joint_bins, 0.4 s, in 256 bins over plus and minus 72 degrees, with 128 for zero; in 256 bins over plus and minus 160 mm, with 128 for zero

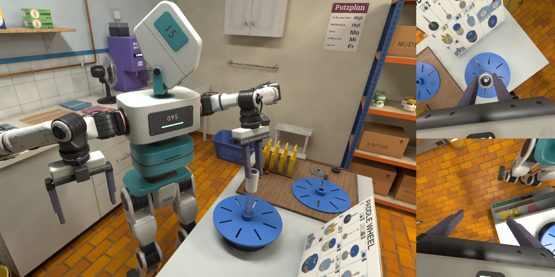R joints 115 84 -90 121 -75 109 -141, 328 -383 261, 0 0 -100, 0 100 0, 128. L joints 110 35 -89 101 95 -92 -117, 494 130 286, 26 -2 -97, -7 -100 0, 41. Torso joints 388. Base. Camera 974 -443 768, -72 54 -44, 59 80 3

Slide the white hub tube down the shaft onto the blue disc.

128 128 128 128 128 128 128 255 118 130 124 135 118 136 132 62 128 128 128 128
